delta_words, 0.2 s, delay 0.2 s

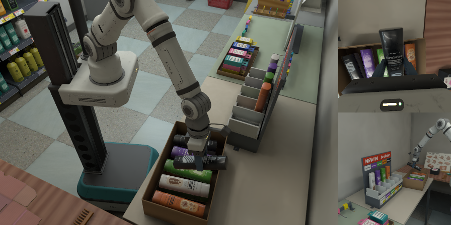R 106 738 502, 14 96 -23, -35 -17 -92, 49. Base. Camera 937, -1 71 71, 100 1 0

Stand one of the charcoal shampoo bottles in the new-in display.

R right 52 up 16 away 75 tipnear 6 cw 2 tipright 17 close 7 B500500500
